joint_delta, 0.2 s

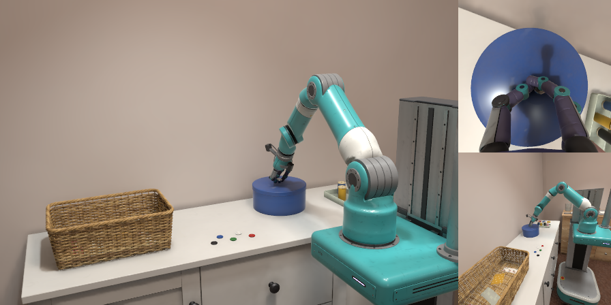R joints 92 41 95 -9 13 69, 37 -547 108, -4 -54 -84, -93 -29 23, 0, tips 0 -6 120, 10 -5 118, -10 20 123. Torso joints 553. Camera 770 859 593, -35 -91 -23, -93 37 -3

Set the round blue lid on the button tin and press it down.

R500505501497492506500t500521488i500489493m500472487
